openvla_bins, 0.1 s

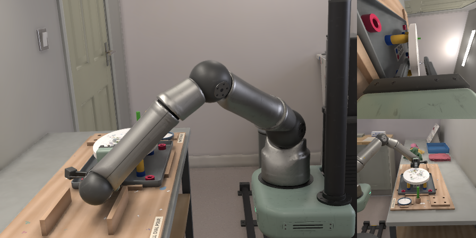R -169 102 1218, 9 -25 96, -6 -97 -25, 40. Base. Camera 1317, -7 -96 -26

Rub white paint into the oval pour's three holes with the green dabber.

127 130 122 128 128 128 92 128 128 128
